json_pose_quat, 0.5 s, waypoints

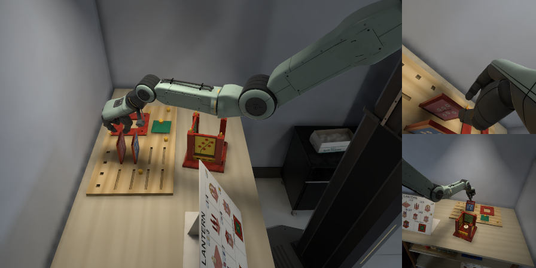R 685 -448 156, -2 -27 -96, 93 -36 8, 11, tips 20 35 148, 20 78 150, 8 52 90, -13 49 79. Base. Camera 648 402 846, -24 -71 -66, -96 29 3
{"arm": {"position": [0.685, -0.448, 0.156], "rotation": [0.108, 0.820, 0.556, -0.085], "gripper": 0.011, "thumb": [0.020, 0.035, 0.148], "index": [0.020, 0.078, 0.150], "middle": [0.008, 0.052, 0.090], "ring": [-0.013, 0.049, 0.079]}, "base": [0.000, 0.000, 0.000]}

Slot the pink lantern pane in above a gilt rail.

{"arm": {"position": [0.685, -0.448, 0.147], "index": [0.021, 0.078, 0.150], "middle": [0.008, 0.053, 0.090]}}
